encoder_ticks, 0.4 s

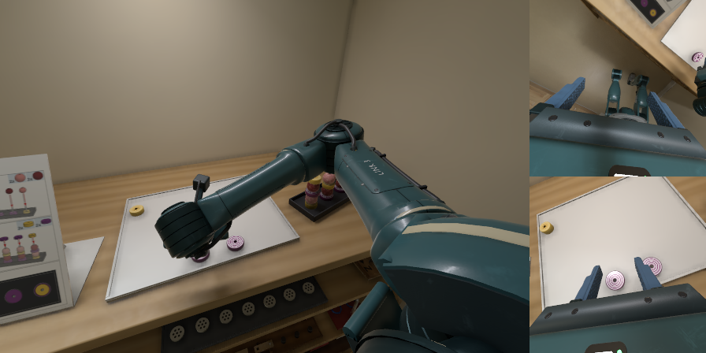R joints 93 41 -103 127 -135 100 115, 467 -195 78, 62 -35 -71, -48 -88 1, 58. L joints 146 40 -113 100 -47 99 -125, 376 181 323, 0 0 -100, 0 -100 0, 110. Torso joints 353. Base. Head -41 31. Camera 98 -59 445, 65 -56 -51, -66 -76 0
3110,2510,881,3488,515,3189,3351,58,3709,2503,767,3190,1513,3176,630,110,353,0,0,2048,1582,2400

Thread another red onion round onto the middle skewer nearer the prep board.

3093,2475,880,3464,506,3192,3366,58,3709,2503,767,3191,1514,3175,630,110,353,0,0,2048,1583,2400
